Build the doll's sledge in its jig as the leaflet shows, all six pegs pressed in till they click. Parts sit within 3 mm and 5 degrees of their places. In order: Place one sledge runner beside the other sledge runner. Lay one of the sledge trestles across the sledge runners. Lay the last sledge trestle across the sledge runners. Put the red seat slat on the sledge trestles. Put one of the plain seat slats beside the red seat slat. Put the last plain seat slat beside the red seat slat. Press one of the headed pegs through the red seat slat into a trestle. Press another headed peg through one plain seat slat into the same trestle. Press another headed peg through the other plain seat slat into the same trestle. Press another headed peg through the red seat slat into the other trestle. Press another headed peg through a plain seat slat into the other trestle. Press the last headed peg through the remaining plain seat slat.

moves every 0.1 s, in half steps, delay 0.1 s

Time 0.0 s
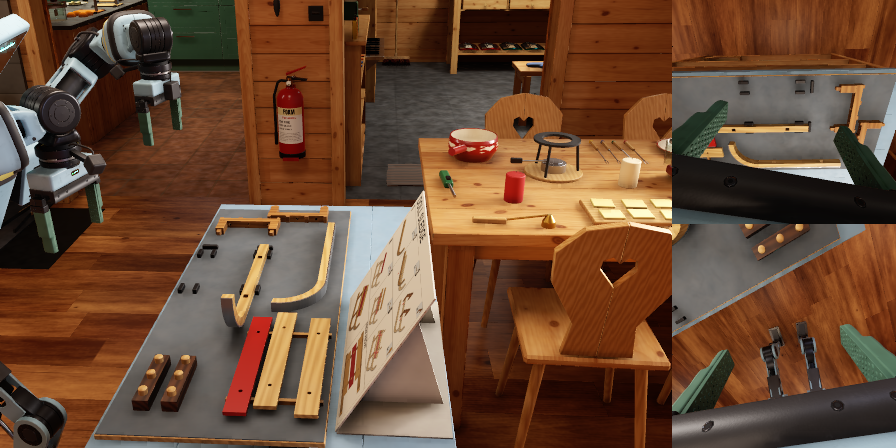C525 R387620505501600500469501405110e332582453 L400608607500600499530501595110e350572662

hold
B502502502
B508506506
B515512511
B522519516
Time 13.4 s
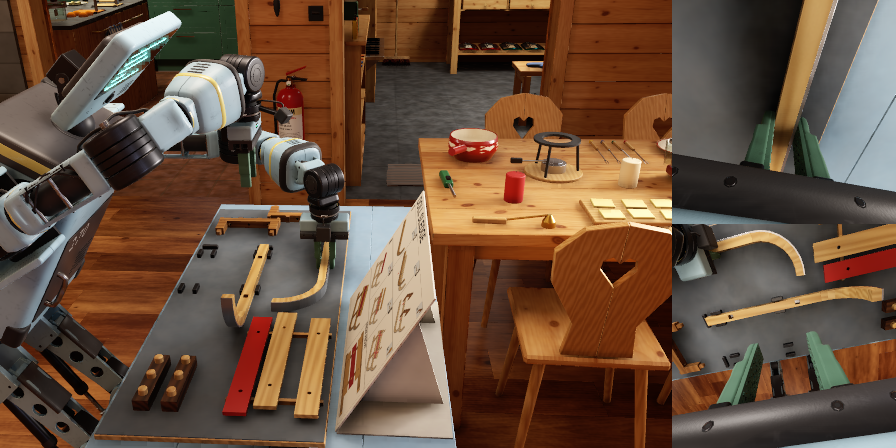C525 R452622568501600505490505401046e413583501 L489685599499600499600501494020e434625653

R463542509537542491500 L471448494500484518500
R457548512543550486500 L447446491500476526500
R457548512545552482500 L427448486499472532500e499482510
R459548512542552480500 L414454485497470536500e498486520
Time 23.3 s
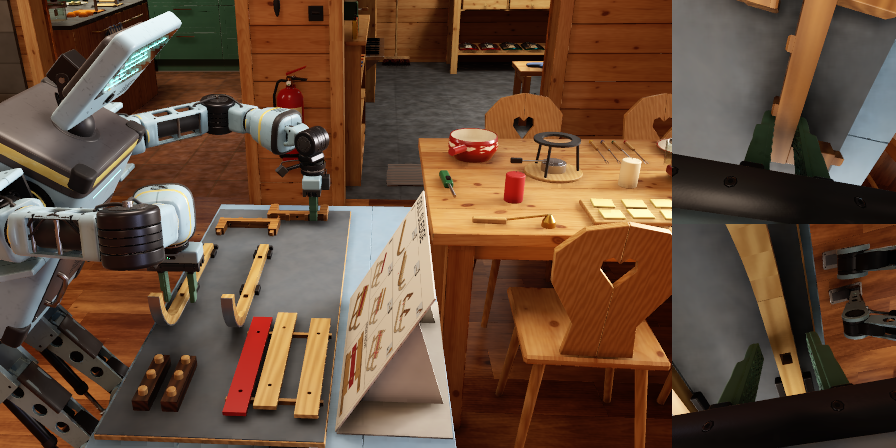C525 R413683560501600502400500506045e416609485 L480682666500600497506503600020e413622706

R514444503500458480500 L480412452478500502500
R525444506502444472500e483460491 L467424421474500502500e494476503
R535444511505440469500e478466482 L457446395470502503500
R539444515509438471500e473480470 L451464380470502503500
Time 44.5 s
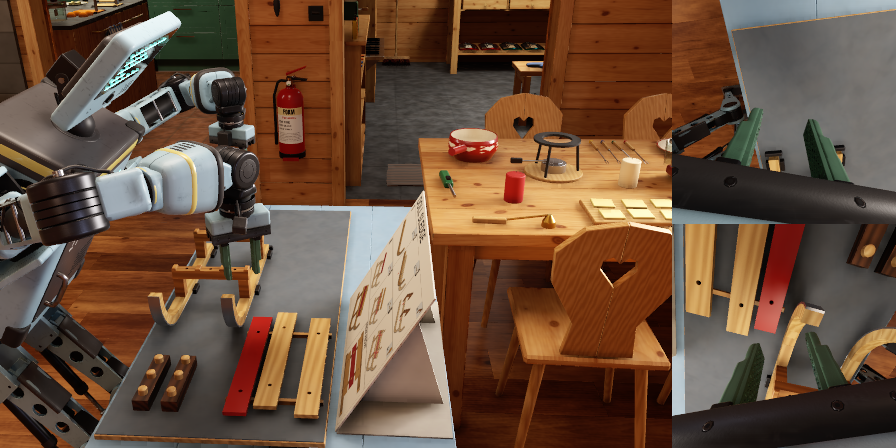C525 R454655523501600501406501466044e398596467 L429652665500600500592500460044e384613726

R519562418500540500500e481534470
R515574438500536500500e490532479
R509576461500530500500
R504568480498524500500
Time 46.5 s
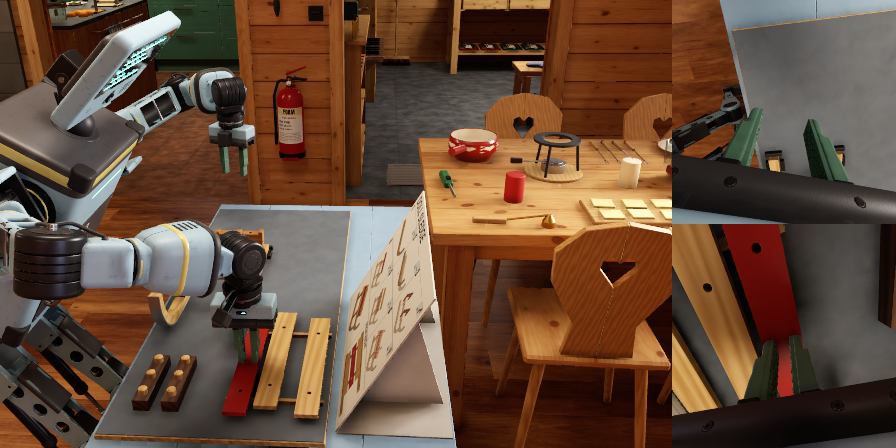C525 R456685504501600500400501507013e395609460 L429652665500600500592500460044e384613726

R488506499
R488506499
R492502499
R498496498
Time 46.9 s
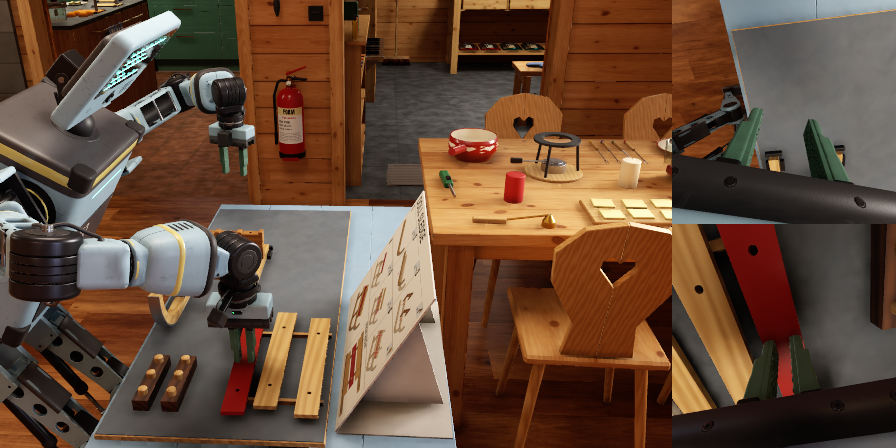C525 R454685504501600500400501507013e394609459 L429652665500600500592500460044e384613726

R500480500
R500464500e496480502
R500474500
R500490500
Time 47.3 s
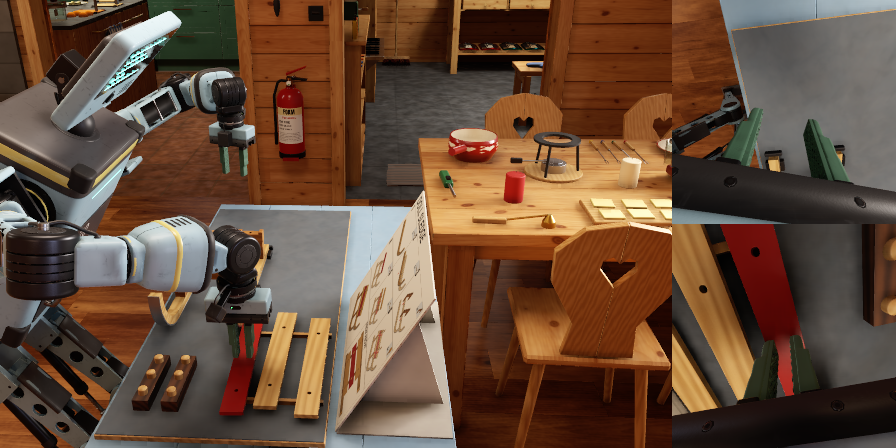C525 R454680504501600501400501507014e393606459 L429652665500600500592500460044e384613726

hold
R500500500
R500500498500500500536
R499502490
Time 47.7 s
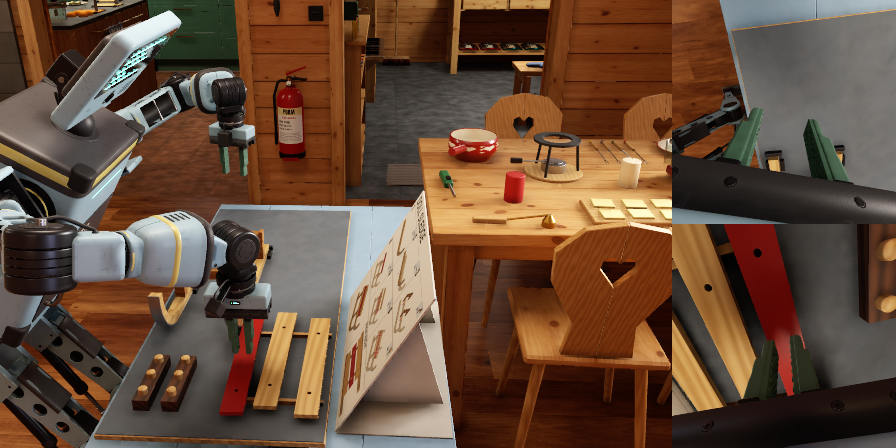C525 R454680504501600501400501507018e393606459 L429652665500600500592500460044e384613726

R498502480
R500504474
R500504472
R498502472
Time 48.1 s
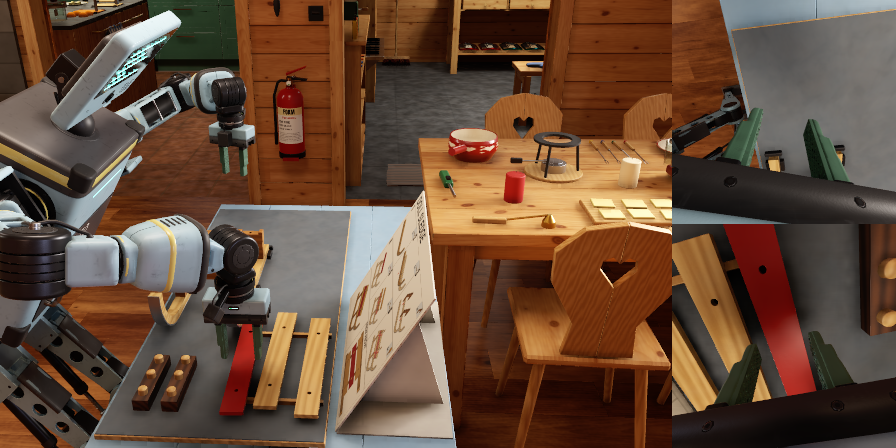C525 R454680499501600501400501507050e391608457 L429652665500600500592500460044e384613726

R498504478498498502500
R501512486
R501522494500500500500
R500526498
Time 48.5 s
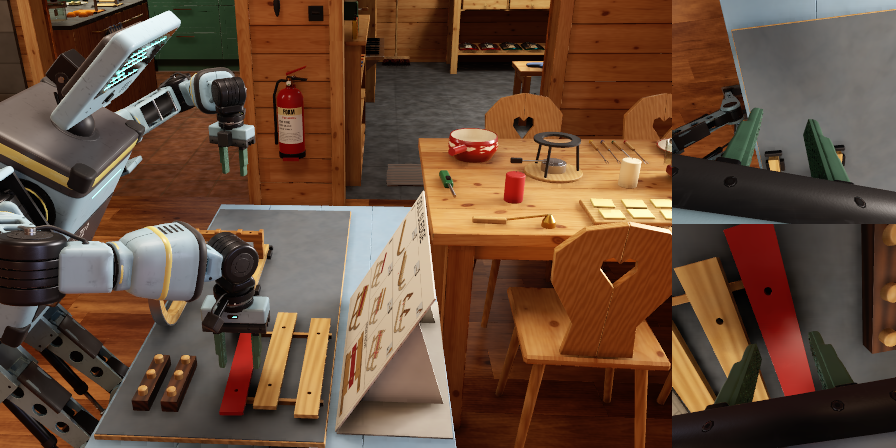C525 R453683495500600500400500506050e390609456 L429652665500600500592500460044e384613726

R500526500
R500520502
R500512502
R500506500
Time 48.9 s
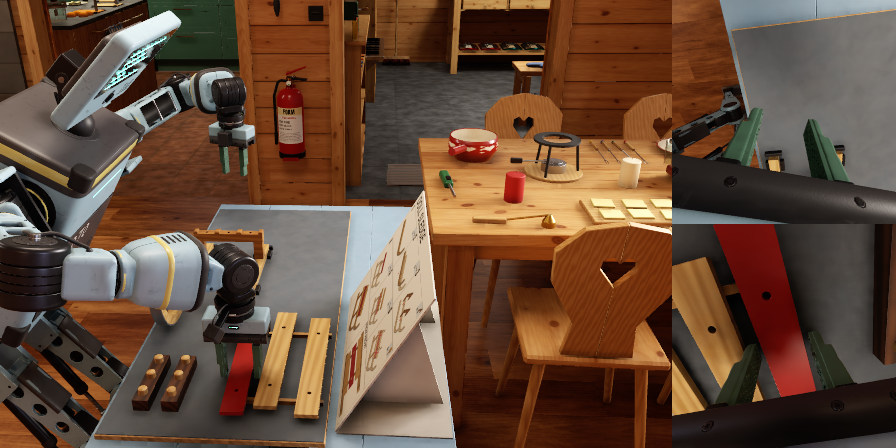C525 R453687496500600500400500507050e391611456 L429652665500600500592500460044e384613726

hold
hold
hold
R500500500500500500460
R500500500500500500460
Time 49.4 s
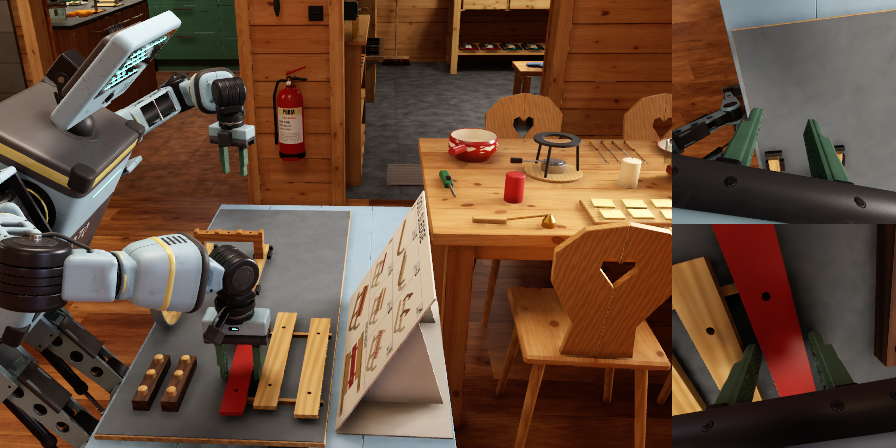C525 R453687496500600500400500507043e391611456 L429652665500600500592500460044e384613726

R500500500500500500460
R500500500500500500490
R500486500500500500490
R502462502500500500490
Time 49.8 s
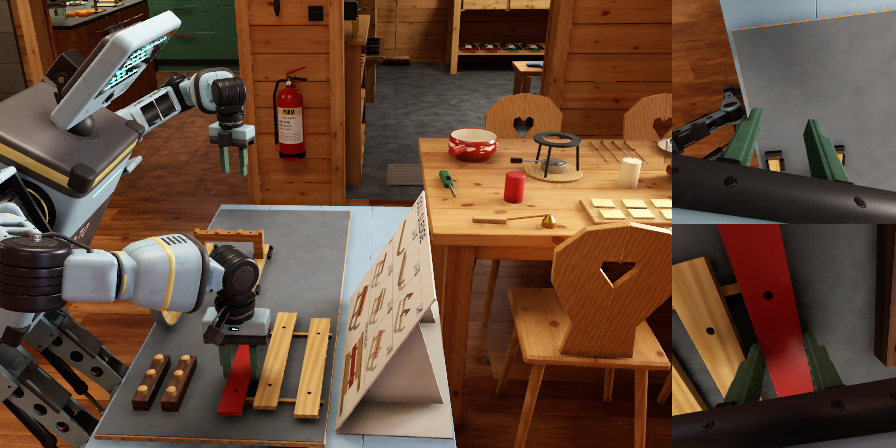C525 R453687495500600500400500507039e391611456 L429652665500600500592500460044e384613726

R504434504e496472504
R507410507e495462507
R509396513e499456512
R508390521e503468512
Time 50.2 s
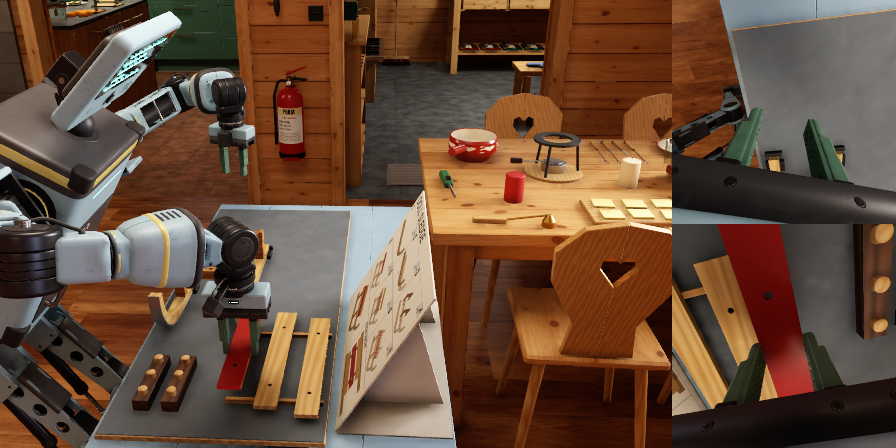C525 R455669497501600500400501507039e389603457 L429652665500600500592500460044e384613726

R498406540e511478515
R486434568
R476460592
R469482603
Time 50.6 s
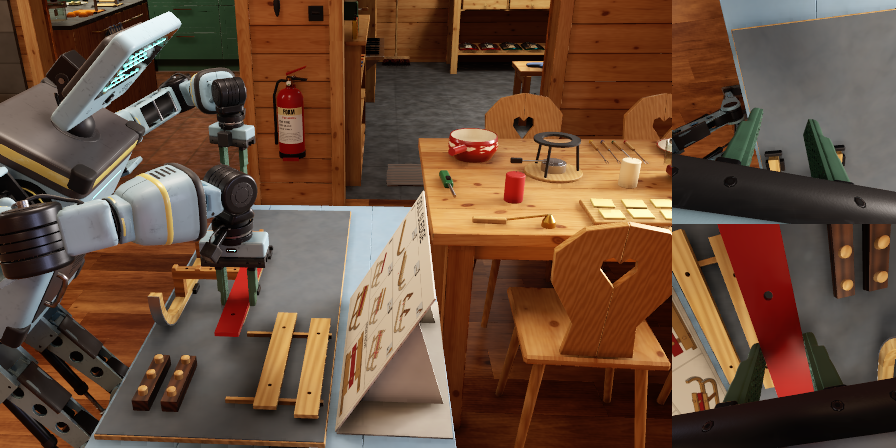C525 R452653511500600500400500507039e393598462 L429652665500600500592500460044e384613726

R465498605
R465502605e536476543
R465500607e537468551
R465500607
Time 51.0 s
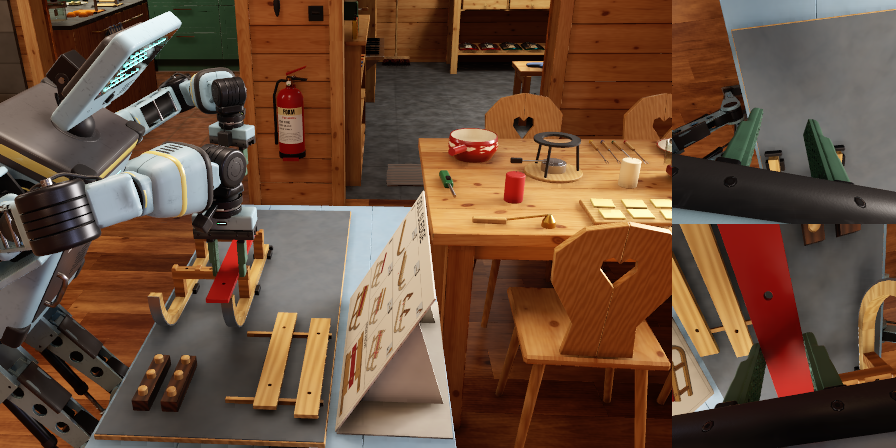C525 R445652534500600500400500507039e400592471 L429652665500600500592500460044e384613726

R463500606
R465500605
R467504603e539478575
R467510603e537480579
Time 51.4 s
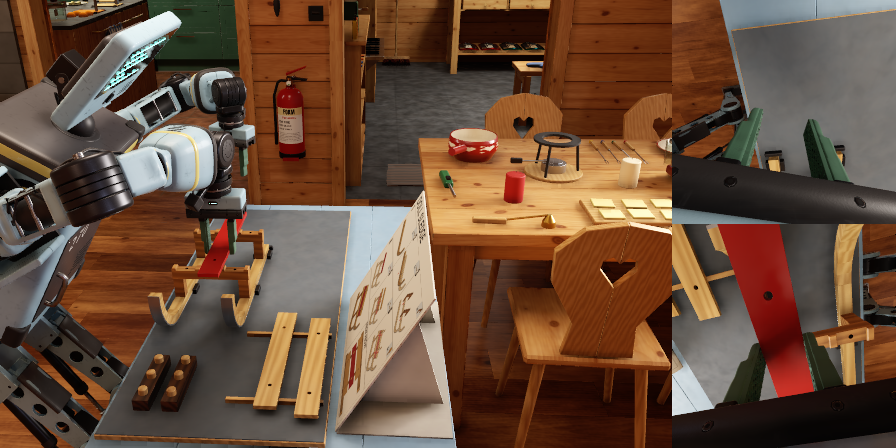C525 R437653557500600500400500507039e409588486 L429652665500600500592500460044e384613726

R470522591500500500500e535490573
R476538574e532504563
R486546551e526514548
R493544531e519516530
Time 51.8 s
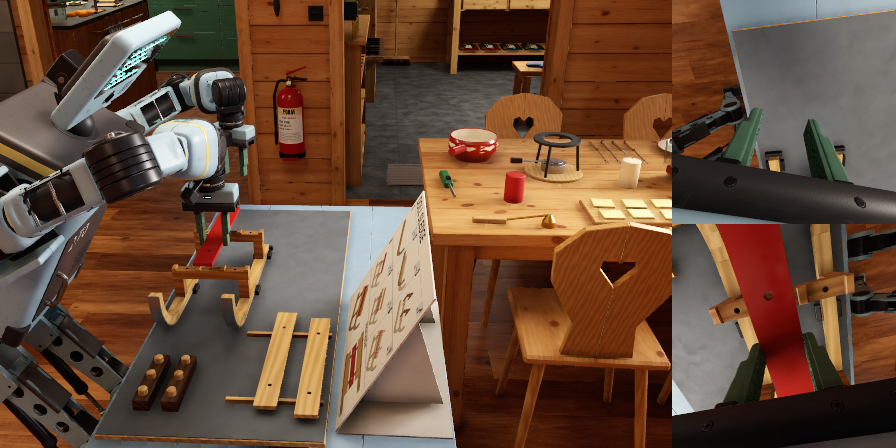C525 R431660573500600500400500507039e415588500 L429652665500600500592500460044e384613726

R495532516
hold
hold
hold
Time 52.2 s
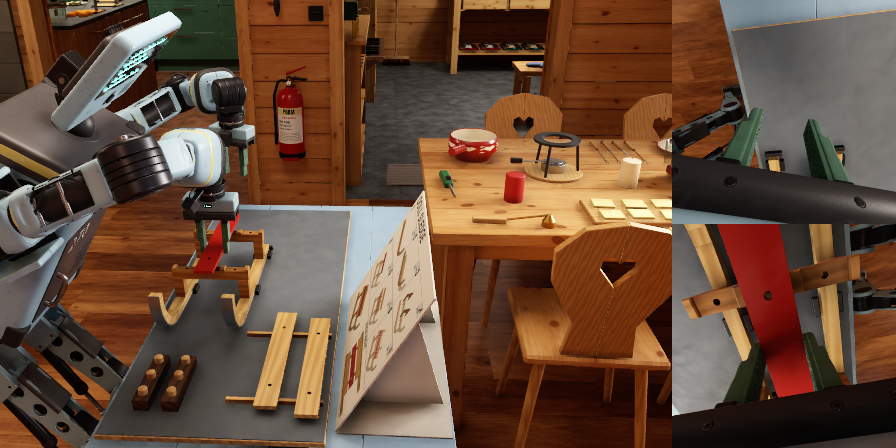C525 R431664576500600500400500507039e417589502 L429652665500600500592500460044e384613726

R500502498
R502506498
R502508498502500500500
R502510498
R500510500
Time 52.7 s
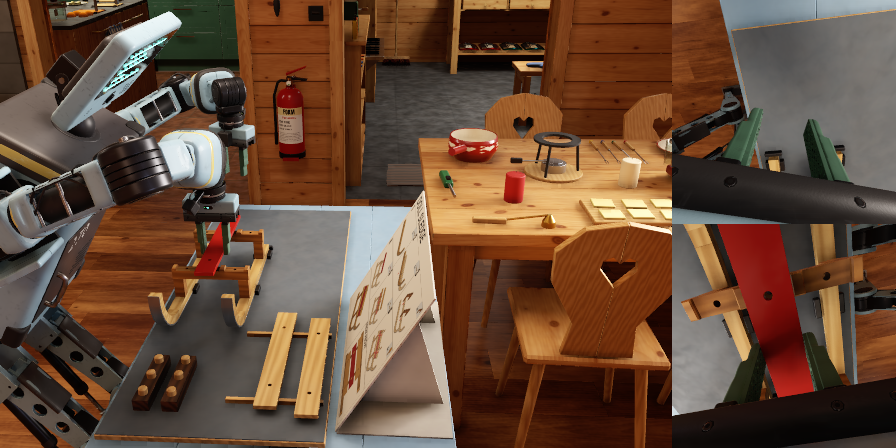C525 R431665575500600501400500507039e417590502 L429652665500600500592500460044e384613726

R500512500
R500512500
R500510500
hold
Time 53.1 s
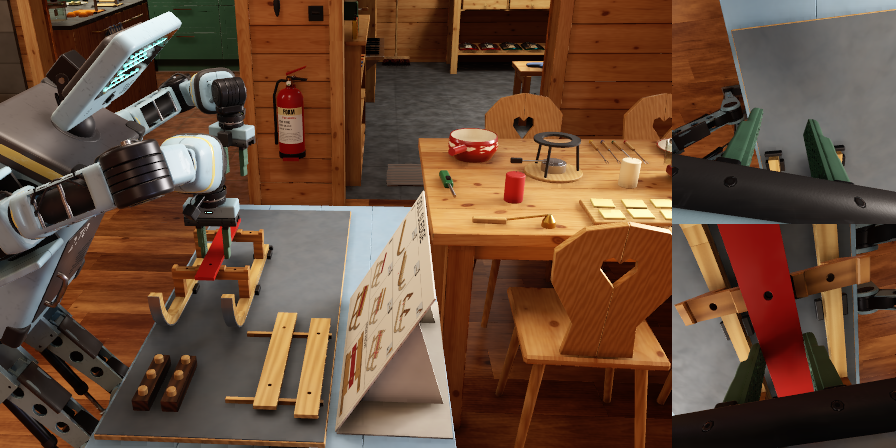C525 R431668575500600501400500507039e418592502 L429652665500600500592500460044e384614726

hold
R500500500500500500513
hold
hold
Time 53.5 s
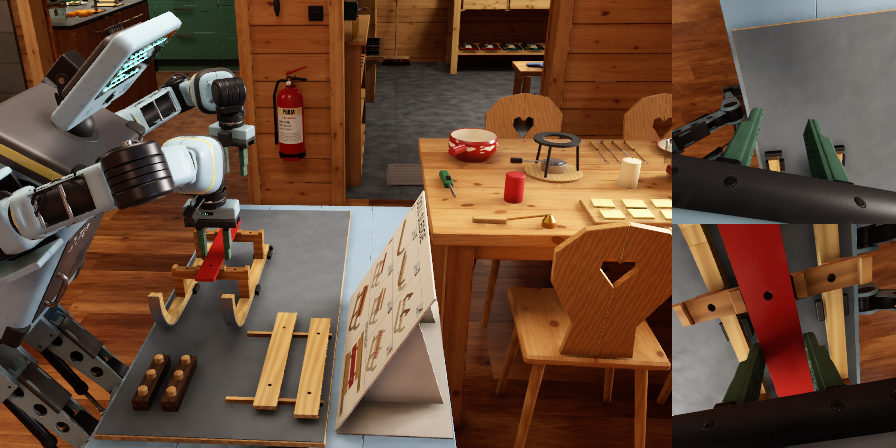C525 R431668575500600501400500507052e418592502 L429652665500600500592500460044e384614726

hold
hold
R500484500
R500462498
R508450477
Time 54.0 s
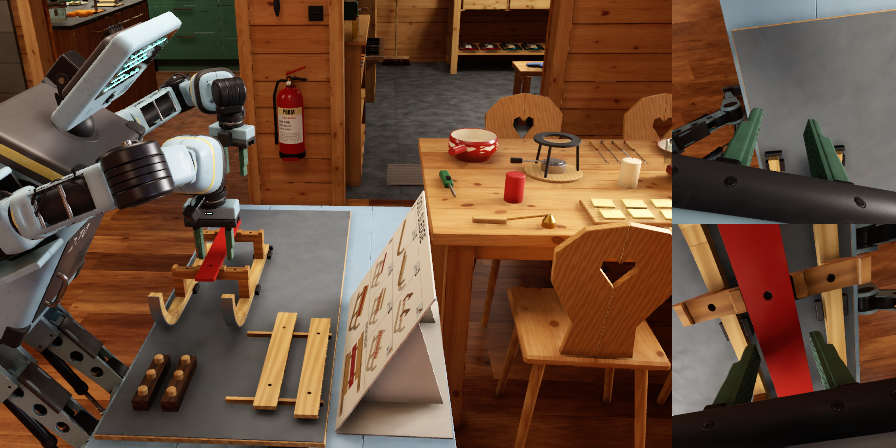C525 R431666575500600501400500507052e417590501 L429652665500600500592500460044e384614726

R522448450
R537466422e470496436
R548486403e467506427
R553500393
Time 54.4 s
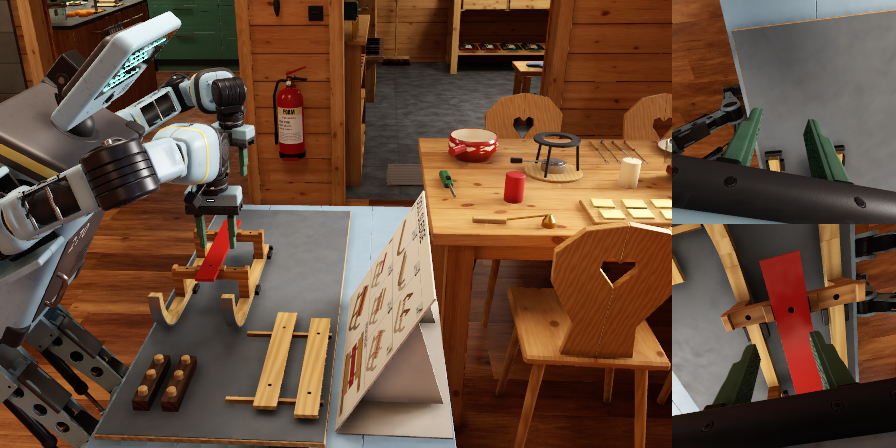C525 R437657563501600501400500507052e411589488 L429652665500600500592500460044e384613726

R553502391
R553502391498500498500
R553500391e465520445
R553502391e468518455
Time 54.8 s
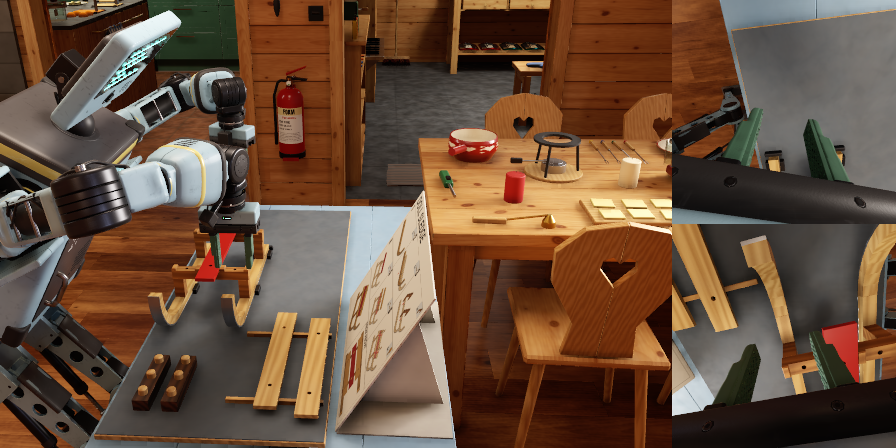C525 R449657539501600501400501507052e404595474 L429652665500600500592500460044e384613726

R553502393e473518462
R553506393e479522468
R551516395e484524473
R546534408e492530481
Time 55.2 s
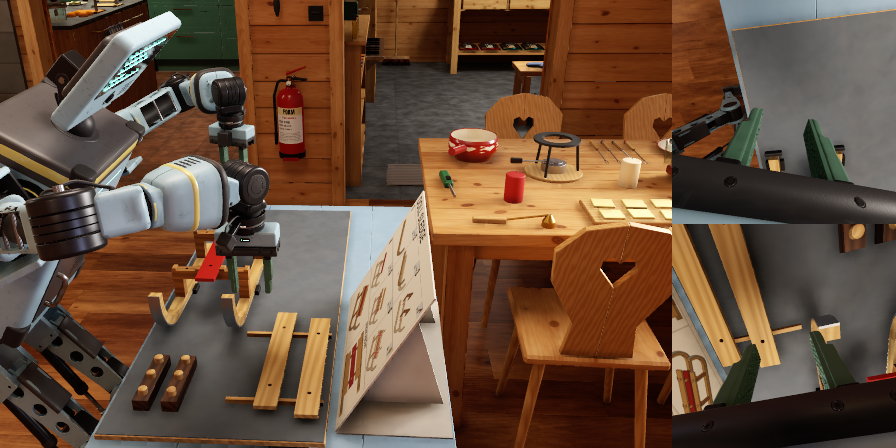C525 R460658515501600501400501507052e399600467 L429652665500600500592500460044e384613726

R537552424e499534486
R527564445500502498500e501530490
R517570466e503528494
R509562485e508524499
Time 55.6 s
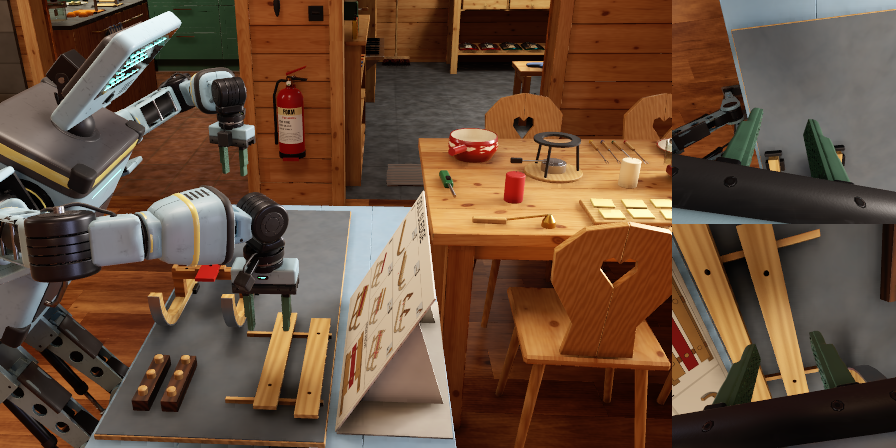C525 R468670500501600501400501508052e400606465 L429652665500600500592500460044e384613726

R502552496
R500530500
R500512500
hold
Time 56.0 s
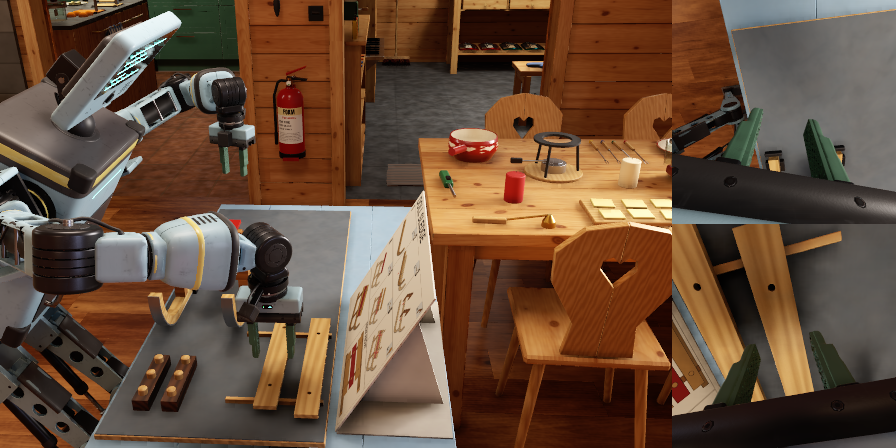C525 R468679499502600500400502508052e401609464 L429652665500600500592500460044e384613726

hold
R500518500
R498536500
R498538500500498500500
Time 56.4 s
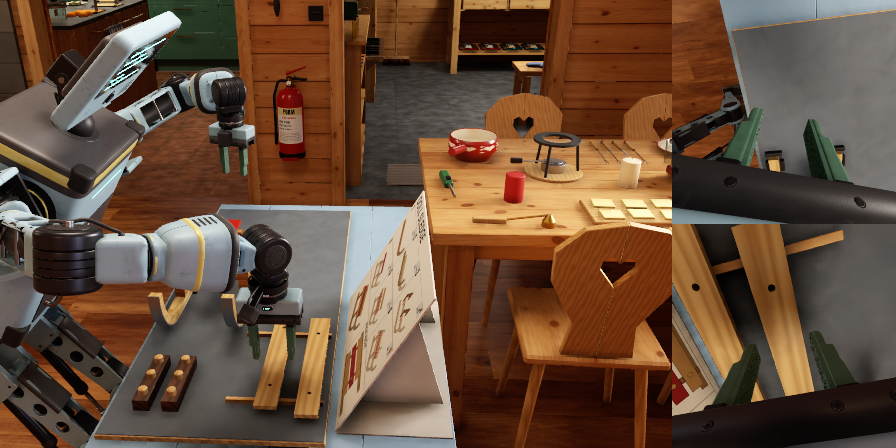C525 R468682499502600500400502508052e401611464 L429652665500600500592500460044e384613726

R500528500
R500516500
hold
hold
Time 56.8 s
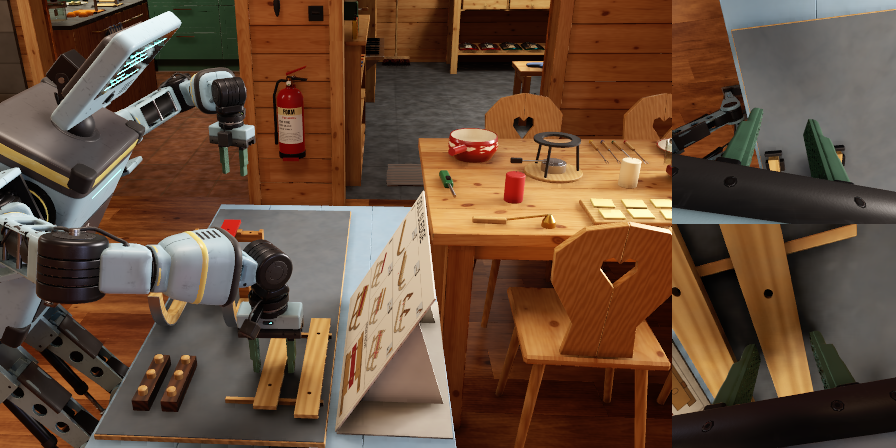C525 R468687499502600500400502507052e401613464 L429652665500600500592500460044e384613726

hold
R500500500500500502460
R500500500500500502460
R500500500500500500460
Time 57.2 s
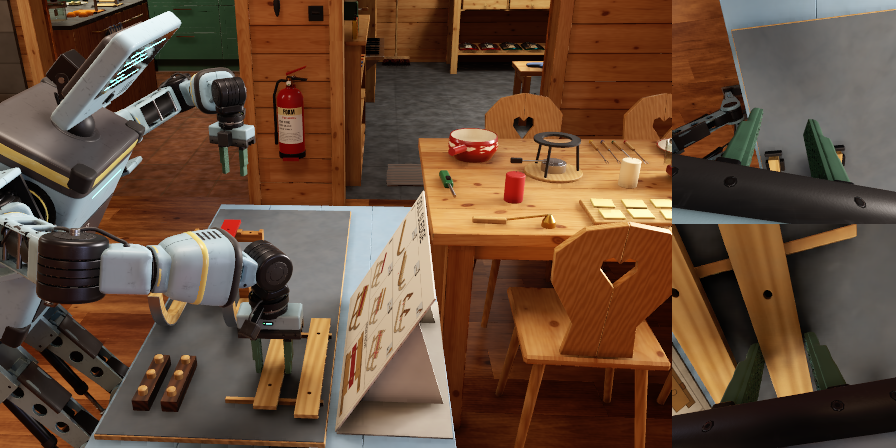C525 R468687499501600500400501507039e402613465 L429652665500600500592500460044e384613726

R500500500500500500490
R500488500500500500490
R500468502500500500490
R499440506
R493414513e492460503
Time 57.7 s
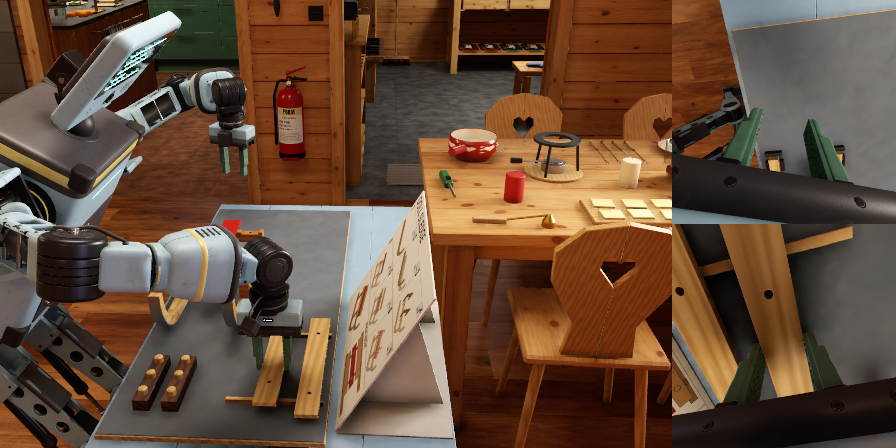C525 R468683499501600500400501507039e401610464 L429652665500600500592500460044e384613726

R484402525e488452503
R472404545e488454505
R459420564
R449440581
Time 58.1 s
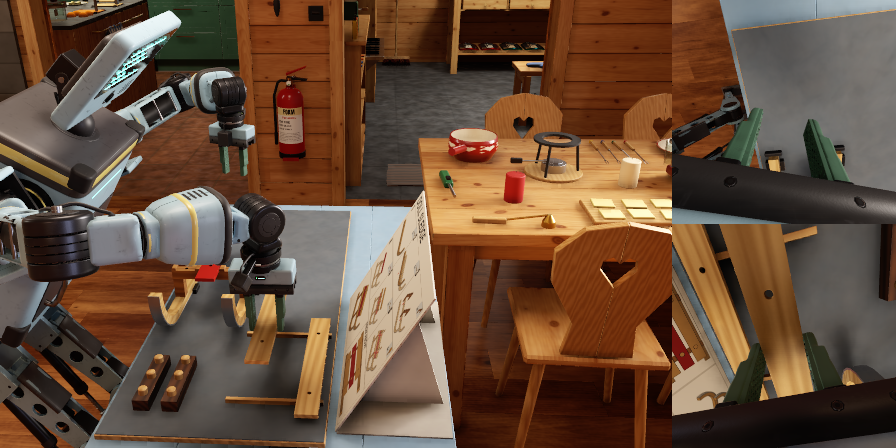C525 R463663507502600501400502507039e398601465 L429652665500600500592500460044e384614726

R442460591
R436478596
R436492598500500502500e514472527
R436502598e521474534
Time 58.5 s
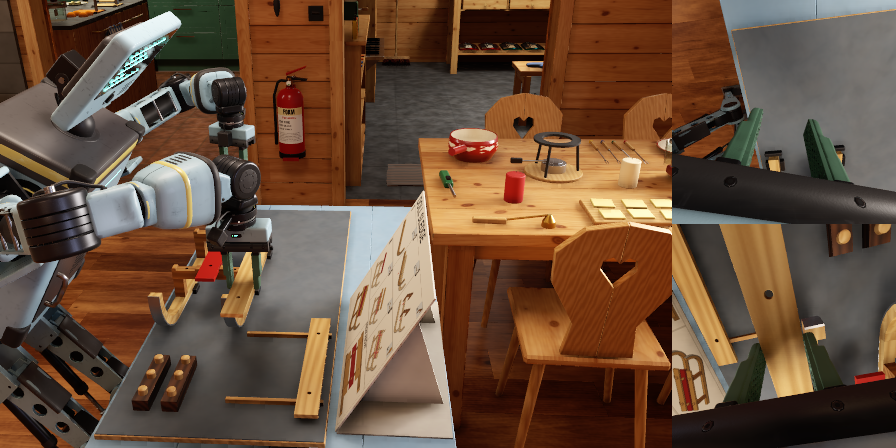C525 R450655526501600500400501507039e400595469 L429652665500600500592500460044e384613726

R437506600e526476540
R436506598e528478546
R436506598e531476555
R436508598e534478563
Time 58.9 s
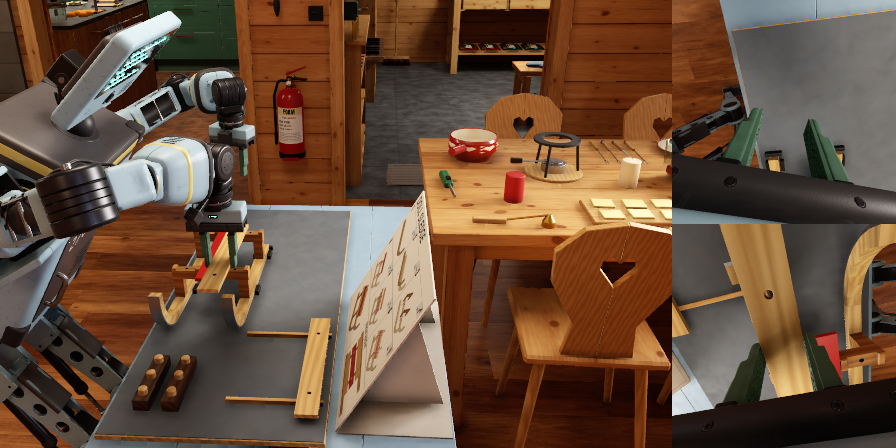C525 R436656548501600500400501507039e406589480 L429652665500600500592500460044e384613726

R440506594e532478569
R443506587e528478570
R451508577
R459514564
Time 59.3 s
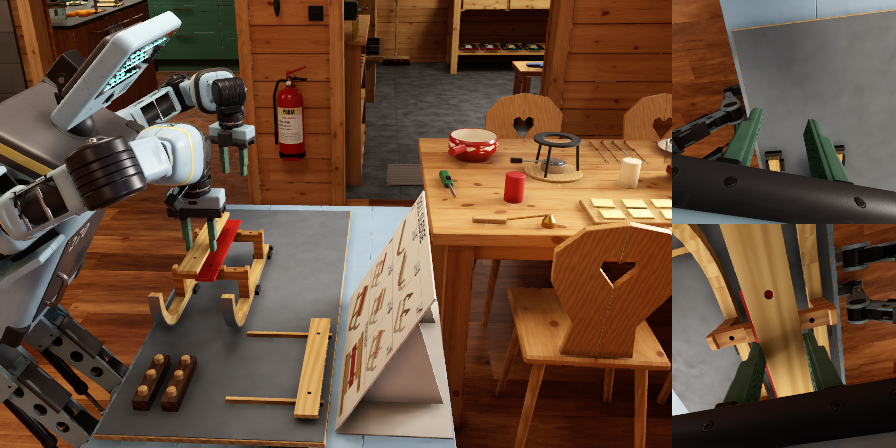C525 R423657568501600500400501507039e412585495 L429652665500600500592500460044e384613726

R472524545
R484534523
R493530509
R500514502
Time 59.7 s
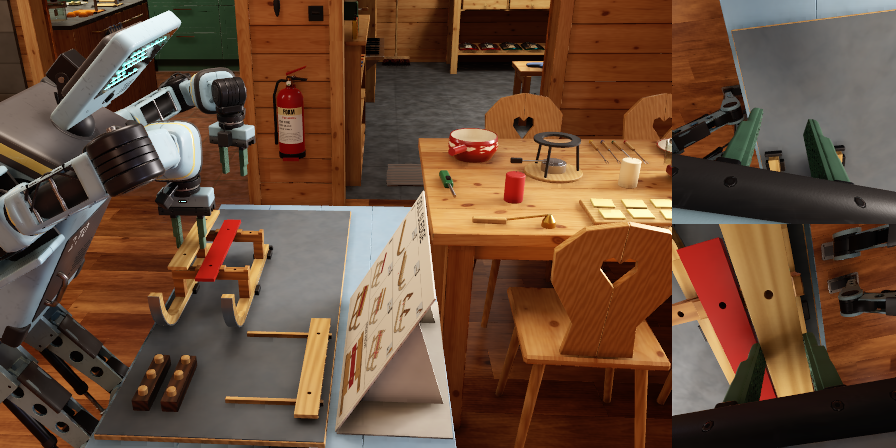C525 R418663576500600501400500507039e415586502 L429652665500600500592500460044e384613726

hold
R500500500
hold
R500502500
R502506502
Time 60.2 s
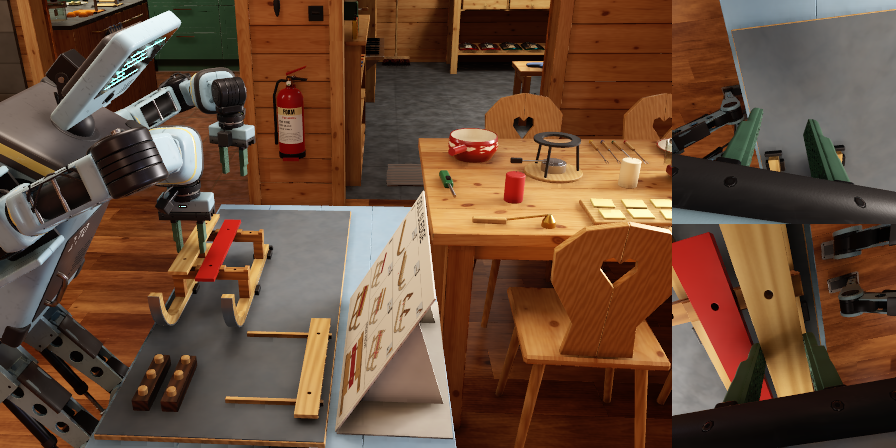C525 R418664576501600501400500507039e415586502 L429652665500600500592500460044e384613726

R502510502498498500500
R500510502
R500510500500500500500
R500512500
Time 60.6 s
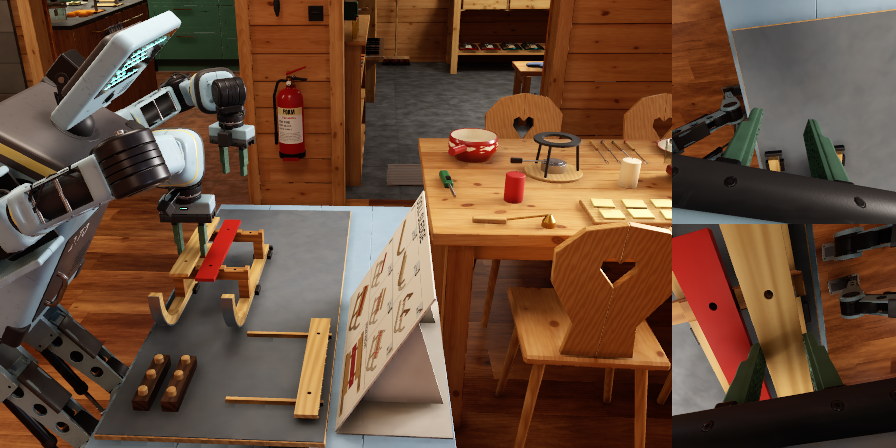C525 R418666576500600500400500506039e416588503 L429652665500600500592500460044e384613726

R500512500
R500510500
hold
R500500500
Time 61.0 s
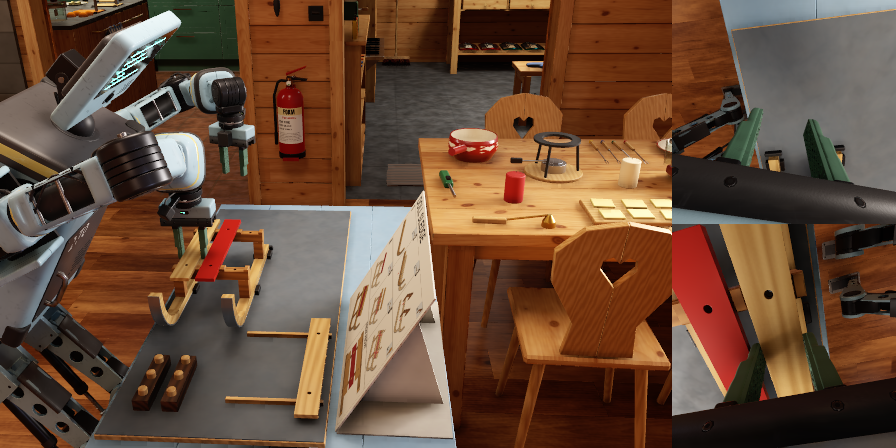C525 R418668576501600501400501506039e417588503 L429652665500600500592500460044e384613726

hold
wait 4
R500492500
R500486498
R500484500
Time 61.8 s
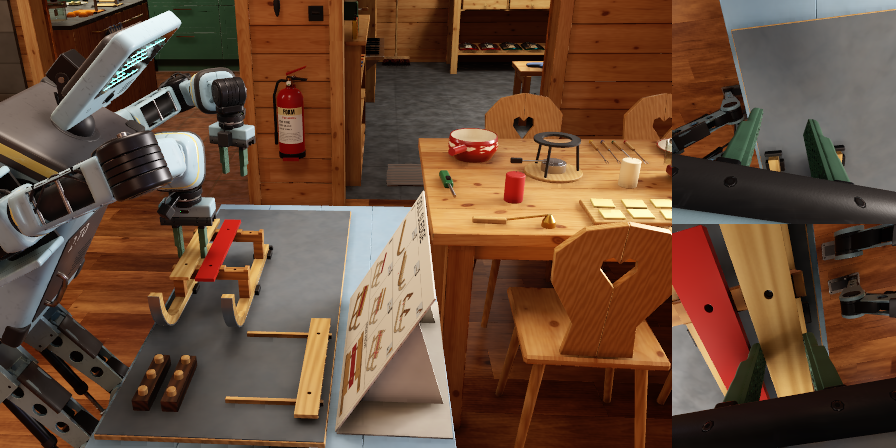C525 R418667576500600500400500506039e416588503 L429652665500600500592500460044e384613726

R500486500
R500490500
hold
hold
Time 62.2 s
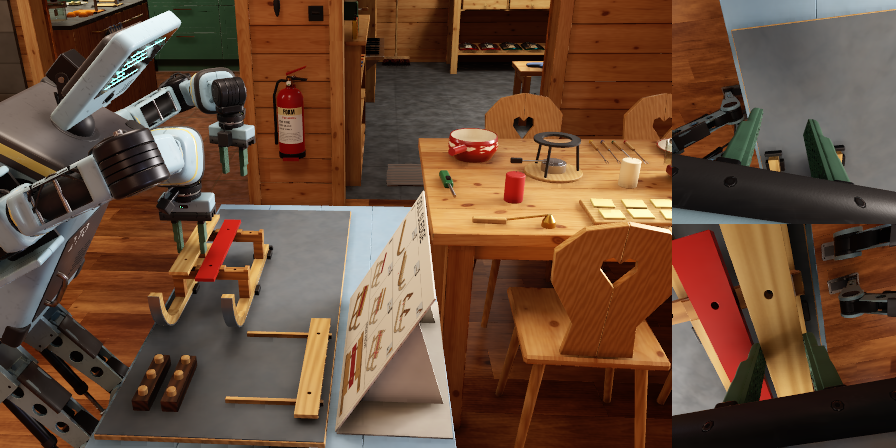C525 R418664576500600500400500506039e416587503 L429652665500600500592500460044e384613726

hold
R500502500
R500504500498498498500
R500508502
R500510502498500500500
R500510500
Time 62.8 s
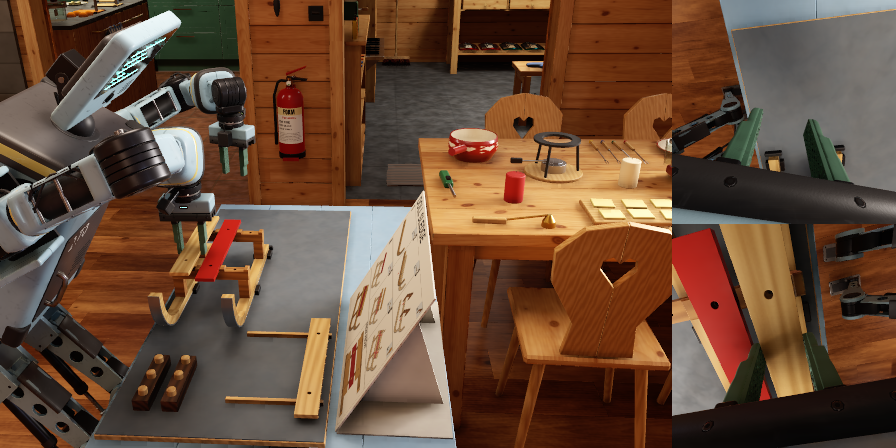C525 R418666576501600499400501505039e417587504 L429652665500600500592500460044e384613726

R500510498
R500512498
R500510500
R500506500
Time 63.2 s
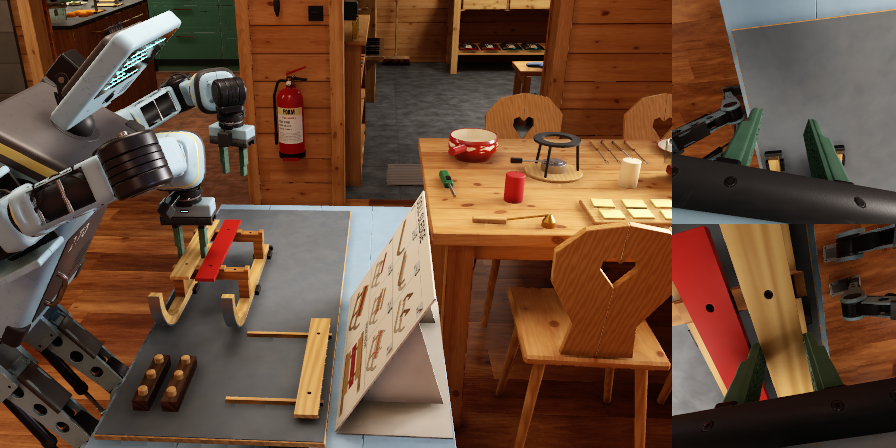C525 R418668576501600499400501506039e417588504 L429652665500600500592500460044e384613726

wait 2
R500498500
R500490500
R500484500
R500484500
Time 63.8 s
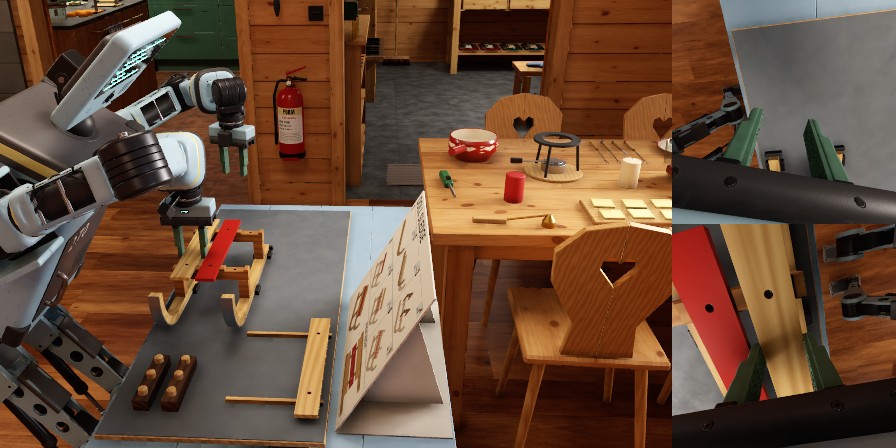C525 R418667576501600499400501506039e417588504 L429652665500600500592500460044e384613726

R500490500
hold
hold
hold
R500500500498500498500
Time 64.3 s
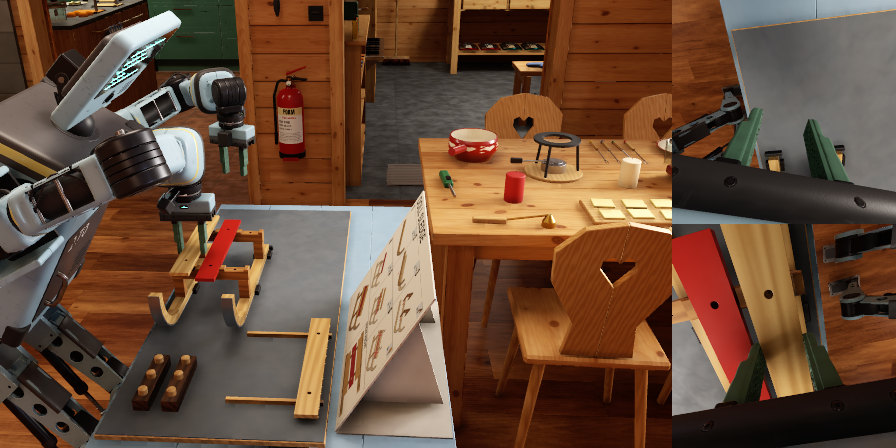C525 R418665576501600499400501506039e416587504 L429652665500600500592500460044e384613726

hold
R500504500498500500500
R500510500
R500512500
